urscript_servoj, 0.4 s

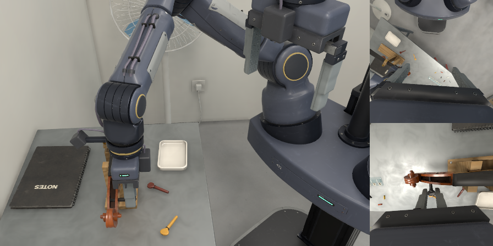R joints 22 46 41 86 -50 64 -111, 548 -179 111, 9 9 -99, -57 -81 -12, 20. L joints -48 23 -5 66 -13 104 41, 377 14 420, 0 0 -100, 0 100 0, 110. Torso joints 511. Camera 743 254 687, -48 -61 -63, -78 62 -1
servoj([0.3772, 0.7947, 0.7129, 1.5021, -0.8737, 1.1140, -1.9335]) # right
rq_move(209) # right
servoj([-0.8378, 0.4061, -0.0896, 1.1584, -0.2243, 1.8171, 0.7233]) # left
rq_move(0) # left
set_torso([0.511])

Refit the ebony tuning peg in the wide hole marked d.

servoj([0.5447, 0.7510, 0.7933, 1.6188, -0.8359, 0.8764, -1.9951]) # right
rq_move(255) # right
